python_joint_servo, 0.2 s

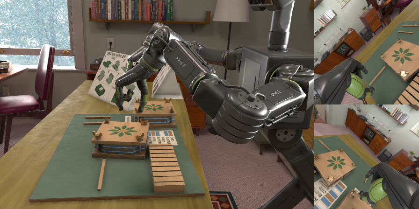R joints 87 54 -63 107 78 -79 36, 509 -198 242, -2 10 -99, 95 30 1, 29, tips 15 17 125, 15 77 126, 6 44 74, -10 41 66, -22 39 59. L joints 86 48 -61 109 68 -89 44, 510 184 240, 0 0 -100, -98 20 0, 28, tips 15 -17 125, 15 -77 125, 6 -43 74, -10 -40 66, -21 -39 60. Torso joints 400. Base. Camera 447 991 508, -2 -95 -31, -100 1 2
right.servo_j([1.511, 0.949, -1.104, 1.871, 1.360, -1.382, 0.624])
right.gripper.move(0.029)
right.move_thumb(0.015, 0.017, 0.125)
right.move_index(0.015, 0.077, 0.126)
right.move_middle(0.006, 0.044, 0.074)
right.move_ring(-0.010, 0.041, 0.066)
right.move_little(-0.022, 0.039, 0.059)
left.servo_j([1.496, 0.837, -1.071, 1.905, 1.194, -1.560, 0.774])
left.gripper.move(0.028)
left.move_thumb(0.015, -0.017, 0.125)
left.move_index(0.015, -0.077, 0.125)
left.move_middle(0.006, -0.043, 0.074)
left.move_ring(-0.010, -0.040, 0.066)
left.move_little(-0.021, -0.039, 0.060)
torso.move(0.400)
base.move(0.000, 0.000, 0.000)

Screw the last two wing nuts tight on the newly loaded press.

finish()
